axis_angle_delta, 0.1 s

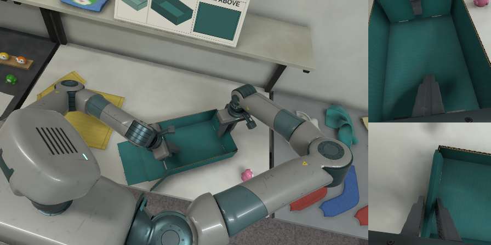R 580 -347 798, 0 0 -100, -60 80 0, 24. L 444 -181 780, 35 -47 -81, -80 -60 0, 0. Base. Camera -39 -209 1745, 54 3 -84, 28 -95 14

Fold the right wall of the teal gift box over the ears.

right position: 0.1 -0.1 0.3; rotation: -0.38 -0.92 -0.09 0.4; gripper: 2.4
left position: 0.1 0.0 -0.6; rotation: 0.89 0.38 0.26 0.5
base: 0.0 0.0 0.0
